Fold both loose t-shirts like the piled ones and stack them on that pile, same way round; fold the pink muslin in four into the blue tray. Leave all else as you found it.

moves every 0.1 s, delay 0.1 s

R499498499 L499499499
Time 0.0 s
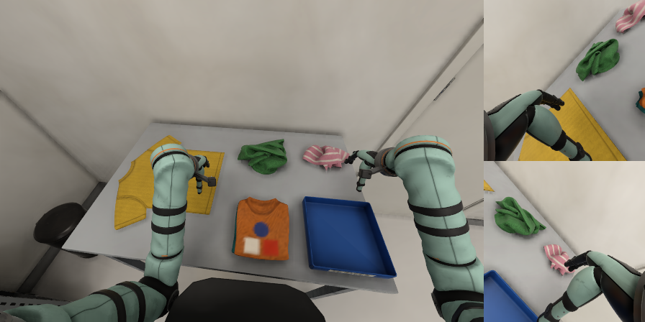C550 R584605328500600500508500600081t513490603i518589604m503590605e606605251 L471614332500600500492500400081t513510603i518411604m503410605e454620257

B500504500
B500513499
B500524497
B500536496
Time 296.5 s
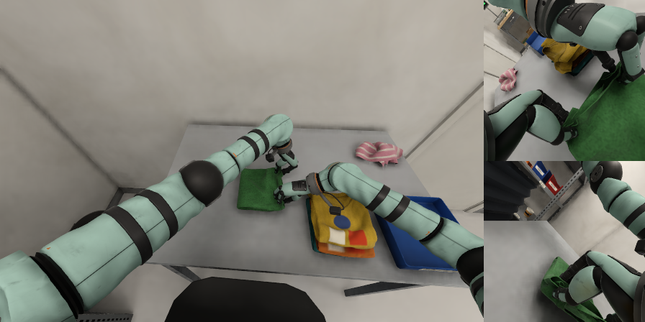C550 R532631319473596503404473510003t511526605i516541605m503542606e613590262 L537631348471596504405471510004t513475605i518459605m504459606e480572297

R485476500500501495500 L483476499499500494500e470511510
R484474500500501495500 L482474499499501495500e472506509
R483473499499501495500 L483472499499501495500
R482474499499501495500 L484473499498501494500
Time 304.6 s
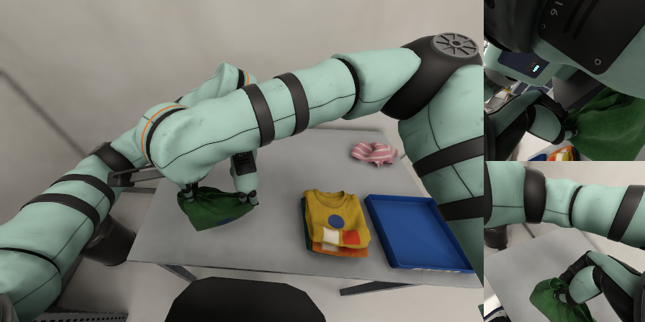C550 R475580296491596474485524596002t509526605i516540604m503542606e555523301 L505580294510599505477497597003t515474605i518458605m503460605e436570308

B498449499
B498443500
B497438500
B497435500
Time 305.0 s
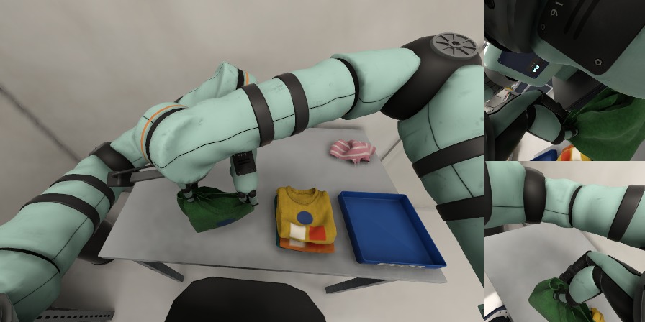C550 R474580296491596474485524596002t509526605i516540604m503542606e552523301 L504580294509599505477497597003t515474605i518458605m503460605e433570308

B498434500
B497435499
B497437499
B498440500
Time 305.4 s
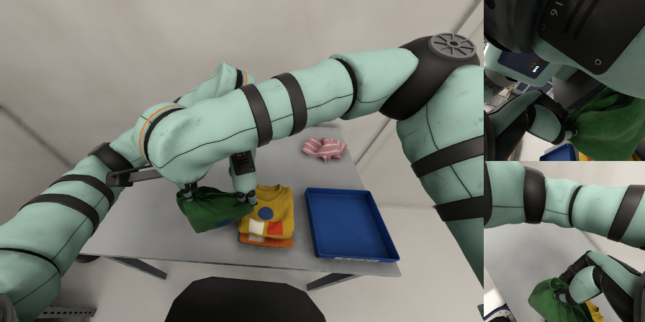C550 R474580296490596474485524596002t509526605i516540604m503542606e550523301 L504580294509599505477497597003t515474605i518458605m503460605e431570308

L499499499 B498445500
B498453500
B498461500
B499470499
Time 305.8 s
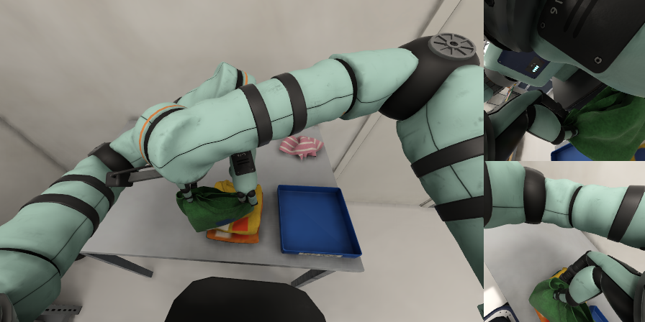C550 R474580297490596474485524596002t509526605i516540604m503542606e551523301 L503580294509600505477497597003t515474605i518458605m503460605e432570308

B499480499
B499491500
hold
hold
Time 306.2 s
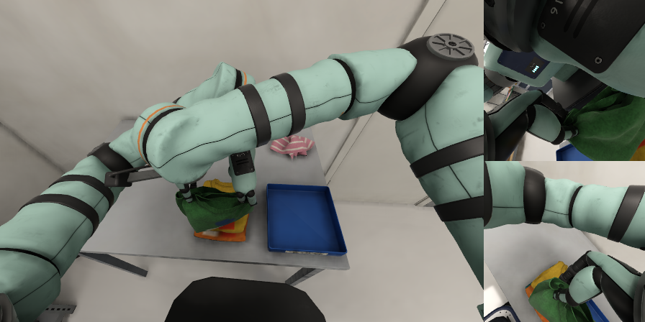C550 R473580297490596474485524596002t509526605i516540604m503542606e552523301 L503580294509600505477497597003t515474605i518458605m503460605e433570308

hold
hold
hold
hold
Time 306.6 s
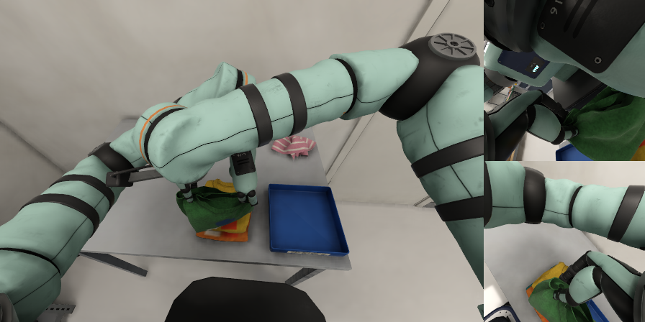C550 R474580297491596474485524596002t509526605i516540604m503542606e555523300 L504580294509599505477497597003t515474605i518458605m503460605e436570308

hold
hold
hold
hold
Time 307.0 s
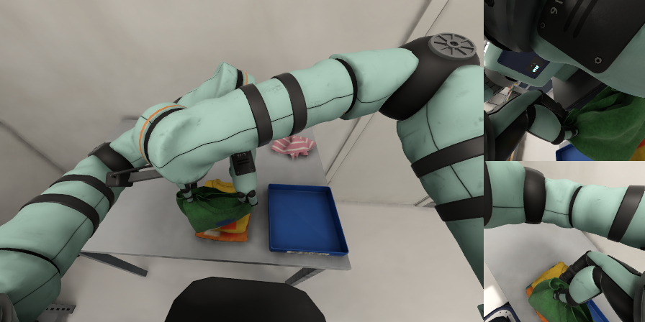C550 R474580297490596474485524596002t509526605i516540604m503542606e555523301 L504580294509599505477497597003t515474605i518458605m503460605e435570308

hold
hold
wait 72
R501500499501501500500 L500500499
R500501498503502499500 L500501499499501501500
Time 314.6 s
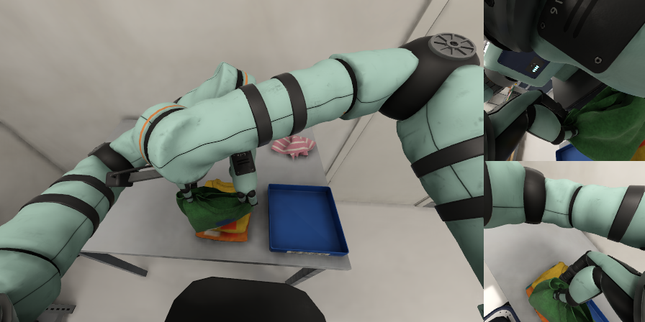C550 R474580297490596474485524596002t509526605i516540604m503542606e554523301 L504580294509599505477497597003t515474605i518458605m503460605e435570308

R500501498505503499500 L500502499498502501500
R500502498506504499500 L500503498498502501500
R500503498506505498500 L501503498498503501500
R500503498506505498500 L501503499497503501500
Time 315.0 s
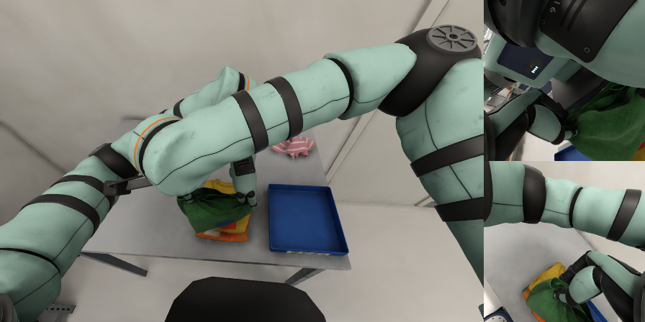C550 R474581297491598481489518598002t508526605i516540604m503542606e552520300 L504581294508600502479499598003t515474605i518458605m503460605e435570308

R500504498507505498500 L500504499497503501500
R500504498507506498500 L500504499498502501500
R500503498506505498500t506520494 L500503498498502501500e498496501
R500502498506504499500 L500503498498502501500e498493502
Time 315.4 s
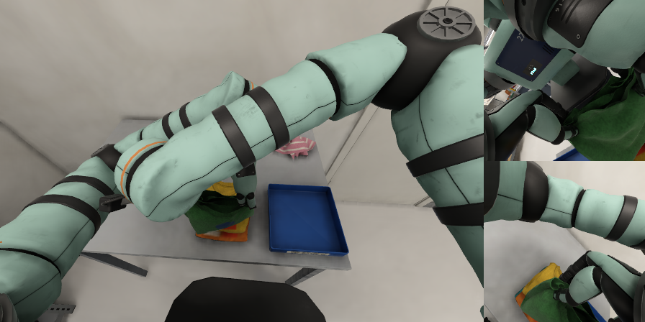C550 R474584296493599491498509600002t508526605i516540604m503542606e546516297 L503583294506600498483503599003t515474605i518458605m503460605e436571308

R500501498505503499500 L501502499499502501500
R500500499503502499500m501492496 L501501499499501501500
hold
R501499499
